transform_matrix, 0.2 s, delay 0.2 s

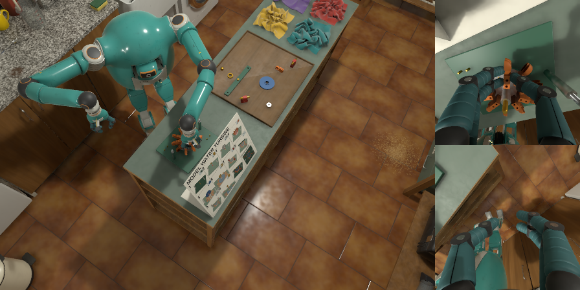R 387 -312 175, 1 0 -100, -18 -98 0, 30, tips 0 -24 146, 12 23 147, -12 23 147. L 611 37 83, 1 3 -100, 11 -99 -3, 7, tips 0 12 145, 12 -12 146, -12 -12 146. Base. Camera 1248 -170 1520, -37 20 -91, 44 90 2
right matrix: 0.983 -0.184 0.010 0.387 -0.185 -0.983 0.003 -0.312 0.009 -0.005 -1.000 0.175; gripper: 0.030; thumb: 0.000 -0.024 0.146; index: 0.012 0.023 0.147; middle: -0.012 0.023 0.147
left matrix: 0.993 0.114 0.009 0.611 0.114 -0.993 0.028 0.037 0.012 -0.026 -1.000 0.083; gripper: 0.007; thumb: 0.000 0.012 0.145; index: 0.012 -0.012 0.146; middle: -0.012 -0.012 0.146
base: 0.000 0.000 0.000

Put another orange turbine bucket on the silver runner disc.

right matrix: 0.983 -0.184 0.010 0.387 -0.184 -0.983 0.003 -0.312 0.009 -0.005 -1.000 0.175
left matrix: 0.993 0.116 0.013 0.611 0.115 -0.992 0.043 0.037 0.018 -0.041 -0.999 0.068; gripper: 0.000; thumb: 0.000 -0.003 0.138; index: 0.012 0.000 0.142; middle: -0.012 0.000 0.142
